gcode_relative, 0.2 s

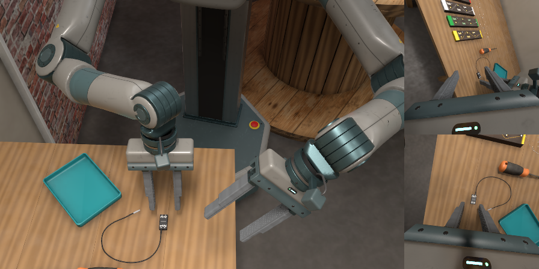R 693 57 899, 25 6 -97, 23 -97 0, 44. L 752 206 998, 32 -60 -73, -5 -78 62, 80. Camera 1072 230 1696, -58 -14 -80, -23 97 0

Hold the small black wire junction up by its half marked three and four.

T1 G91 G1 X1.3 Y-0.3 Z-3.0
